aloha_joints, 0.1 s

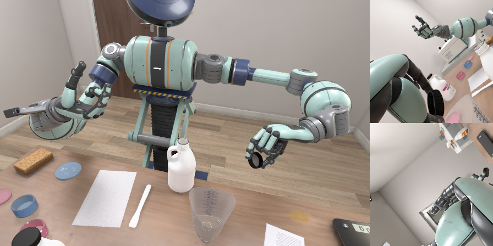R joints 53 12 -28 87 -49 48 -80, 576 28 1184, -17 46 87, 24 88 -42, 38, tips 15 10 124, 15 83 125, 6 44 74, -10 40 66. L joints 74 89 -70 92 -23 62 90, 493 408 987, 39 -44 -81, -22 81 -55, 23, tips 14 -21 124, 15 -73 126, 7 -45 63, -10 -43 56. Torso joints 285. Camera 943 304 1348, -83 -17 -53, -23 97 5
[1.292, 1.550, -1.227, 1.610, -0.399, 1.075, 1.578, 0.24, 0.014, -0.021, 0.124, 0.015, -0.073, 0.126, 0.007, -0.045, 0.063, -0.010, -0.043, 0.056, 0.920, 0.208, -0.492, 1.513, -0.850, 0.832, -1.402, 0.40, 0.015, 0.010, 0.124, 0.015, 0.083, 0.125, 0.006, 0.044, 0.074, -0.010, 0.040, 0.066, 0.285]

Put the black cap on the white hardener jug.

[1.315, 1.494, -1.201, 1.560, -0.353, 1.103, 1.729, 0.07, 0.015, -0.030, 0.123, 0.016, -0.065, 0.124, 0.006, -0.044, 0.063, -0.010, -0.043, 0.057, 0.902, 0.182, -0.499, 1.528, -0.805, 0.775, -1.299, 0.40, 0.015, 0.010, 0.124, 0.015, 0.084, 0.125, 0.007, 0.044, 0.074, -0.010, 0.040, 0.067, 0.285]
